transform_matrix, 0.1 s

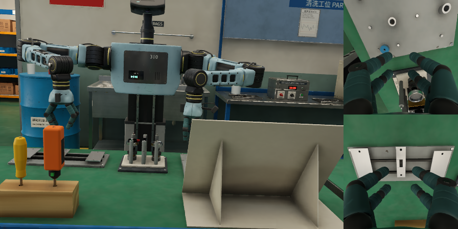R 389 -293 126, 0 0 -100, 0 100 0, 39, tips 18 -28 131, 19 27 131, -19 27 131, -19 -27 131. L 411 192 103, 0 -1 -100, 98 -22 1, 28, tips 19 22 131, 19 -22 131, -19 -22 131, -19 22 131. Base. Camera 1563 62 415, -98 4 -19, 4 100 5
right matrix: -1.000 0.003 0.000 0.389 0.003 1.000 0.004 -0.293 0.000 0.004 -1.000 0.126; gripper: 0.039; thumb: 0.018 -0.028 0.131; index: 0.019 0.027 0.131; middle: -0.019 0.027 0.131; ring: -0.019 -0.027 0.131
left matrix: 0.221 0.975 0.004 0.411 0.975 -0.221 -0.010 0.192 -0.009 0.006 -1.000 0.103; gripper: 0.028; thumb: 0.019 0.022 0.131; index: 0.019 -0.022 0.131; middle: -0.019 -0.022 0.131; ring: -0.019 0.022 0.131
base: 0.000 0.000 0.000

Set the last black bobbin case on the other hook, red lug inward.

right matrix: -1.000 0.003 -0.001 0.389 0.003 1.000 0.003 -0.293 0.001 0.003 -1.000 0.126; thumb: 0.019 -0.028 0.131; index: 0.019 0.028 0.131; middle: -0.019 0.028 0.131
left matrix: 0.306 0.952 0.000 0.403 0.952 -0.306 -0.001 0.273 -0.001 0.001 -1.000 0.078
